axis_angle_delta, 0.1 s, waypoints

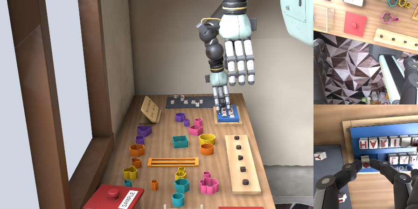R 281 -420 50, -14 -3 -99, 15 99 -5, 10, tips 0 -15 145, 23 86 140, 0 13 147, -23 86 141. L 417 357 409, 0 0 -100, 0 -100 0, 126, tips 0 76 145, 23 -74 147, 0 -74 147, -23 -74 147. Base. Camera 688 1465 726, -6 -94 -33, -100 8 -5

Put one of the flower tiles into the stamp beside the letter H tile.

right position: 0.1 0.0 -0.3; rotation: 0.52 -0.84 -0.15 3.3; gripper: 0.0; thumb: 0.0 0.4 -0.2; index: 0.0 0.1 0.0; middle: 0.0 -0.6 -0.2; ring: 0.0 0.0 0.0
left position: -0.1 0.0 0.0; rotation: -0.14 -0.99 0.03 0.1
base: 0.0 0.0 0.0
